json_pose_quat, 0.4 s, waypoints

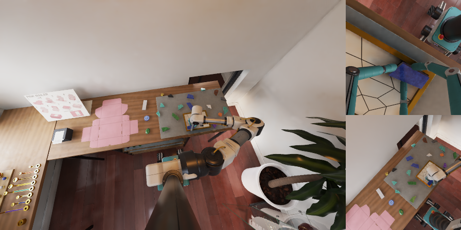R 346 -264 891, -10 -1 -99, 0 100 -1, 34, tips 0 -21 198, 21 13 199, -21 13 200. Base. Camera 35 -20 1970, 40 -6 -92, -17 -99 0
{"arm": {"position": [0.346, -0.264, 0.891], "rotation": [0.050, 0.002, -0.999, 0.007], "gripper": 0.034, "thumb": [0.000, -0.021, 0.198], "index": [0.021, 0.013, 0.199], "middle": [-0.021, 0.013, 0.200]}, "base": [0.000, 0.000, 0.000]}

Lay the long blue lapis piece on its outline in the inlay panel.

{"arm": {"position": [0.346, -0.263, 0.890], "gripper": 0.037, "thumb": [0.000, -0.023, 0.198], "index": [0.022, 0.013, 0.199], "middle": [-0.022, 0.013, 0.200]}}
